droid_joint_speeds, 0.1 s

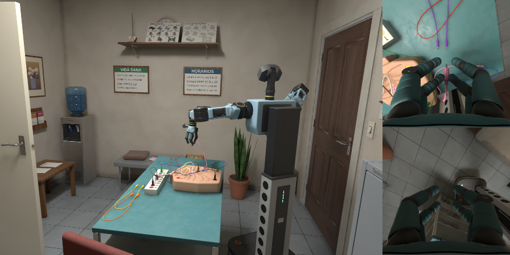R joints -38 132 9 124 -82 48 50, 372 -321 191, -2 -10 -99, -100 0 2, 24, tips 18 -20 131, 19 20 131, -19 20 131, -19 -20 131. L joints 115 97 -124 114 -99 80 -37, 379 448 216, 7 2 -100, 56 -83 2, 17, tips 19 17 131, 19 -17 131, -19 -11 131, -19 12 131. Torso joints 828. Base. Camera -1341 1140 693, 91 -36 -19, -37 -93 2

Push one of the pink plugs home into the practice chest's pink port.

[0.00, 0.01, 0.01, 0.00, 0.00, 0.00, 0.01, 0.79, 0.000, 0.000, 0.000, 0.000, 0.000, 0.000, 0.000, 0.000, 0.000, 0.000, 0.000, 0.000, 0.00, 0.00, 0.00, -0.01, 0.00, -0.01, -0.01, 0.84, 0.000, 0.000, 0.000, 0.000, 0.000, 0.000, 0.000, 0.000, 0.000, 0.000, 0.000, 0.000, 0.000, 0.012, -0.012, 0.20]
